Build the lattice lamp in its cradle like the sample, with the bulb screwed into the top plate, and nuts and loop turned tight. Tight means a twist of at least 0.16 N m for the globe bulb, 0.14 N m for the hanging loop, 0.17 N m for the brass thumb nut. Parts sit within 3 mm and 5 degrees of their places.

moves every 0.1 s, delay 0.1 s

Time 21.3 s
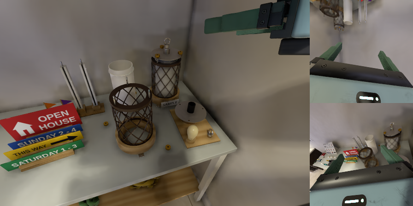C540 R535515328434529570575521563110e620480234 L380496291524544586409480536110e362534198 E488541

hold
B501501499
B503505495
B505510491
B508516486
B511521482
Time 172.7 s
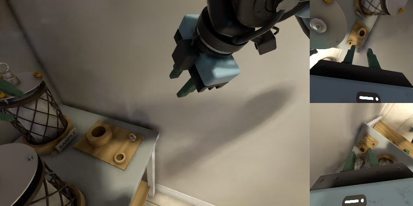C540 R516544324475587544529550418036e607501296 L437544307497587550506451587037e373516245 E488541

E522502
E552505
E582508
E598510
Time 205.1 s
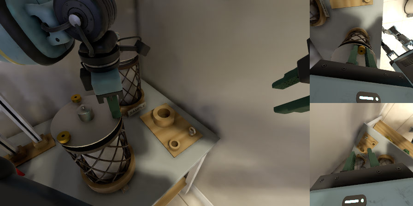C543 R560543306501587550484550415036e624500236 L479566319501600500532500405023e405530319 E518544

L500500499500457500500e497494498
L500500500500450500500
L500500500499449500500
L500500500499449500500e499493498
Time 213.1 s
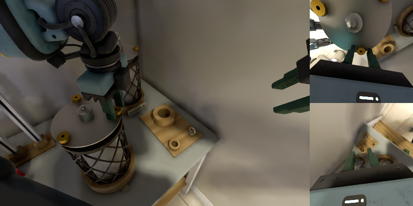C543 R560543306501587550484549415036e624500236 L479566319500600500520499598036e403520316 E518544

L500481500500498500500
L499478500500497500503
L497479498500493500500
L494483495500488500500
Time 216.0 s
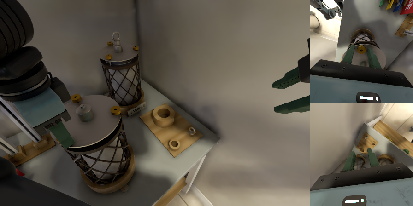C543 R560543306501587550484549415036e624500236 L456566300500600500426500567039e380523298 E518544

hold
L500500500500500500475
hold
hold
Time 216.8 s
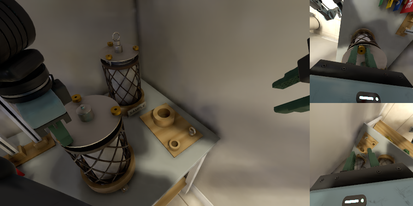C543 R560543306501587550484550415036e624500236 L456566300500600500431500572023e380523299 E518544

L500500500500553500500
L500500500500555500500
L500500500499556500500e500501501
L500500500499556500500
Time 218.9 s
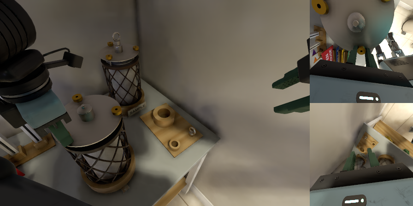C543 R560543306501587550484550415036e624500236 L456566300500600500565500424024e381530302 E518544

L501500499500524500500
L501500499499512500500
hold
hold
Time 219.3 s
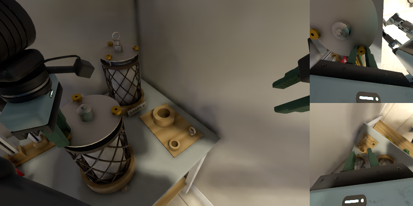C543 R560543306501587550484550415036e624500236 L456566300500600500529500404024e381530302 E518544

L500500499500500500512
hold
hold
hold
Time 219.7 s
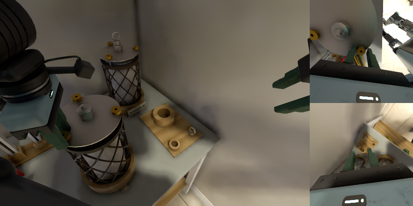C543 R560543306501587550484550415036e624500236 L456566300500600500528500404036e381530302 E518544

L500499500
L500494500
L501488500
L501481502
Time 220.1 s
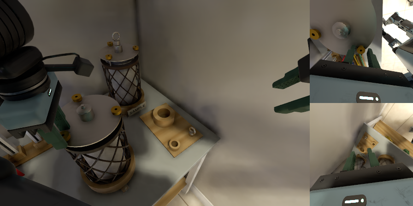C543 R560543306501587550484549415036e624500236 L456564300500600500528500404036e381529302 E518544

L502477505501498499500
L505478512504495498500
L508481521506493498500e508489504
L510482534508490497500e509490505
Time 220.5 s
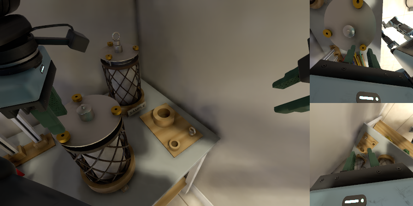C543 R560543306501587550484550415036e624500236 L458554305502600505534504406036e384525304 E518544

L510484544510487496500e508493505
L507488549511487496500
L503491550512487496500
L497493549513488496500
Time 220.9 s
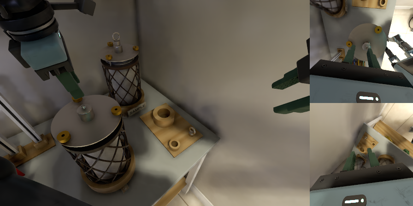C543 R560543306501587550484549415036e624500236 L461549323505598519550514415036e387523306 E518544

L493494548513488496500
L489495547513489496500
L487495544513489496500
L488494538512491496500e492503494
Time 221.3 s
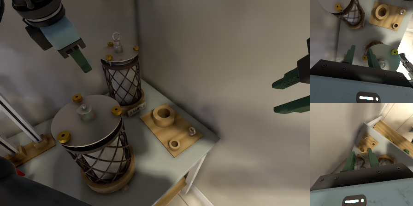C543 R560543306501587550484550415036e624500236 L458546344506592538565525429036e386525306 E518544

L490494532510493496500
L494494523507496498500
L497496515503498499500
L499498508
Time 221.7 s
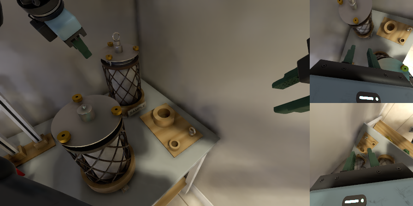C543 R560543306501587550484550415036e624500236 L454543356506587549573530438036e385526305 E518544

hold
hold
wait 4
L500501500
hold
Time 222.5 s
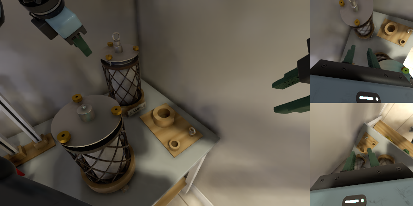C543 R560543306501587550484550415036e624500236 L454543357506587549573530439036e385526305 E518544

hold
hold
B499501504
B496503515
B492507531
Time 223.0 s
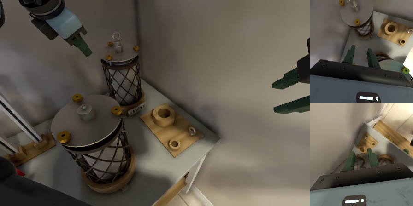C543 R560543306501587550484549415036e623500237 L454543357506587549573530439036e383527303 E518544

B489510547
B486513558
B484514565
B483514567
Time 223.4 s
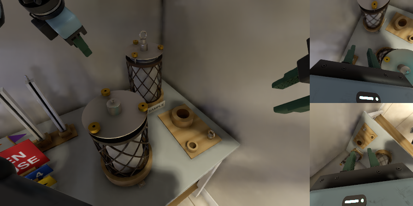C543 R560543306501587550484549415036e624500236 L454543357506587549573530439036e385527305 E518544

L501499499 B483514566
B485512560
B488510550
B491508536
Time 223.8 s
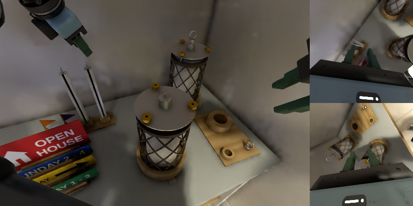C543 R560543306501587550484549415036e624500238 L454543357507587550573530439036e383527303 E518544

B495504520
hold
hold
hold
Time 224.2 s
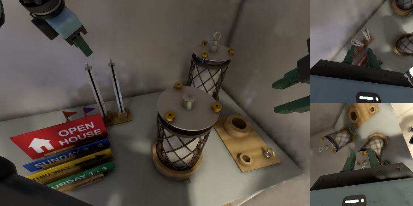C543 R560543306501587550484550415036e625500236 L454543357507587550573530438036e385527305 E518544

hold
hold
hold
hold
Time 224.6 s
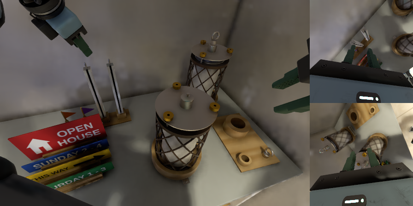C543 R560543306501587550484550415036e624500236 L454543357506587549573530439036e385526305 E518544

hold
R504505502500499500494
R508511503499498499500
R513517505498494497500
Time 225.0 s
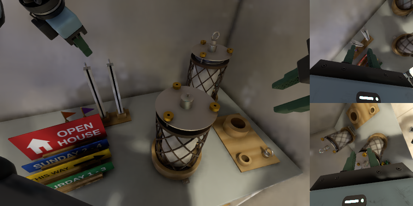C543 R561544306500587550484550415030e625501236 L454543357506587549573530439036e385526305 E518544

R516520507497490494500
R518522507496487493500
R519522507495485492500
R520522507495484492500
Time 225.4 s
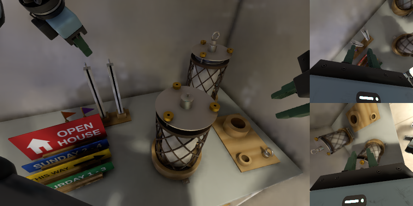C543 R568552309500589546500546411030e628506236 L454543357506587549573530439036e385526305 E518544

R520521508495484493500
R520521508495484493500e504509500
R520521508495483493500
R520519508495483493500
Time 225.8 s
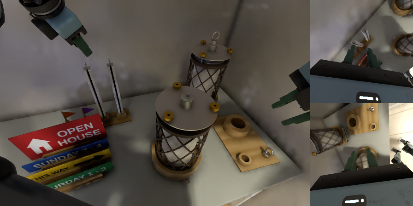C543 R577562312500592539527537411030e631512236 L454543357506587549573530439036e385526305 E518544

R520520507495483494500
R520520508495483494500
R521521508495483494500
R520521508496483495500
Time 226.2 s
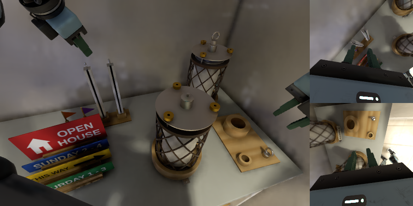C543 R586571316500595531552526419030e632517237 L454543357506587549573530439036e385527305 E518544

R520520508496483495500
R520521508495482495500
R519521507495482496500
R518522507495483496500
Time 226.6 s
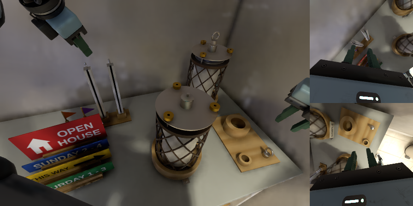C543 R595580319500597524574516434030e633522239 L454543357506587549573530439036e385526305 E518544

R518522507495483496500e498506507
R517523506495482497500
R516523506495482497500
R516525506495482497500
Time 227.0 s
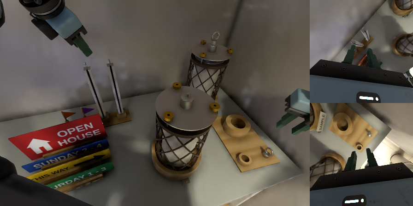C543 R604592322500599515591506458030e632528244 L454543357506587549573530439036e385527305 E518544

R514525505496482498500
R513526504496482499500
R512526504495482499500
R510527503495482498500
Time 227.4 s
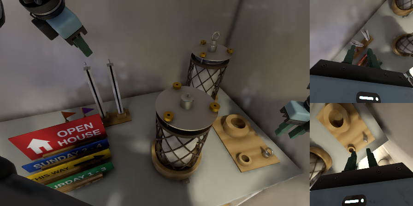C543 R609602324500600509598502481030e631532247 L454543357506587549573530439036e385527305 E518544

R508527502496483499500
R506528502497486500500
R503528501497490500500
R502523500498494499500
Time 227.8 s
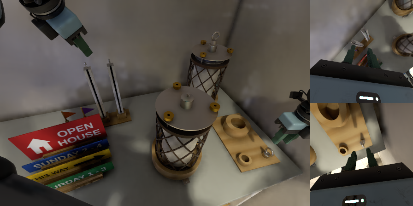C543 R613615325499600501600500508030e628540253 L454543357506587549573530439036e385527305 E518544

R501517500
R500509500
hold
hold
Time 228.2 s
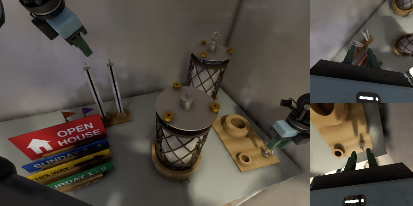C543 R613622325500600500599500511030e627543253 L454543357506587549573530439036e385527305 E518544

R500502500500498500500
R501504500500496500500
R501507501500494500500e498500503
R501508501500492500500
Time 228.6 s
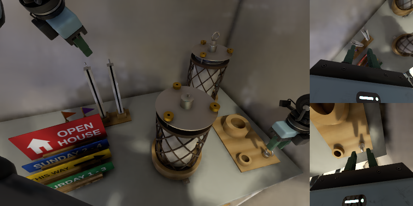C543 R613622325500600500599500514030e627543254 L454543357506587549573530439036e385527305 E518544

R501508501500494500500
R500508500500497500500
R500513500
R500519500
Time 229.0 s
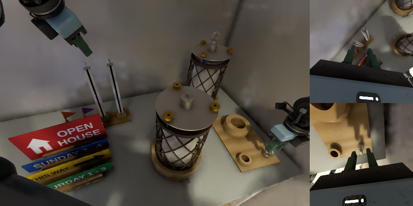C543 R614626326500600499597500522030e626544255 L454543357506587549573530439036e385526305 E518544

R500519499
R500513500
R500506500
R500502500
